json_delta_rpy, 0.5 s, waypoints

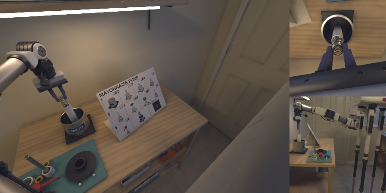R 831 34 259, 0 0 -100, -15 99 0, 24. Base. Camera 239 -49 638, 62 -44 -65, -58 -82 0

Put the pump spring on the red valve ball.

{"arm": {"position": {"x": 0.3, "y": -0.4, "z": -39.2}, "grip": 0.17}, "base": {"forward": 0.1, "left": 0.0, "turn_left": 0.0}}
